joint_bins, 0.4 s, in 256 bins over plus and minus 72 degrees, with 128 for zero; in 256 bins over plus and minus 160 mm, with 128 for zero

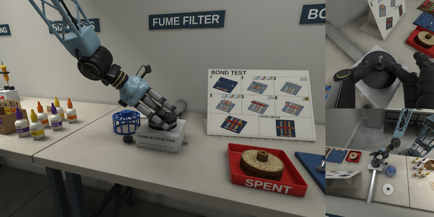R joints 19 59 26 99 28 -29 46, 945 0 126, 76 -3 -65, -3 -100 2, 21, tips 0 -24 175, 30 94 176, 0 20 177, -30 99 175. Torso joints 589. Camera 720 -564 334, 36 88 -31, 93 -38 0

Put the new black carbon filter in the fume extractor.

128 128 128 128 128 128 128 45 128 109 134 128 128 128 128 154 138 128 128 128 128
